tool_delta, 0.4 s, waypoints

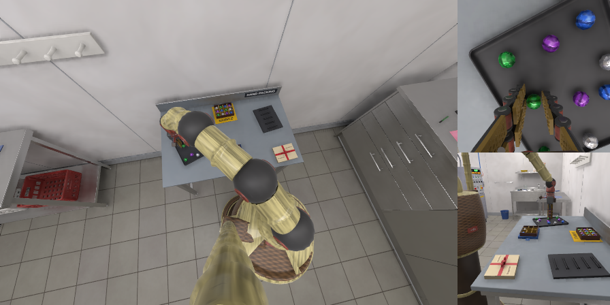R -313 968 438, 1 100 0, 99 -1 12, 26. Base. Camera 998, 1 93 36, 100 -1 0

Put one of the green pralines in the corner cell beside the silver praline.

R500500495500500500495 B500500500
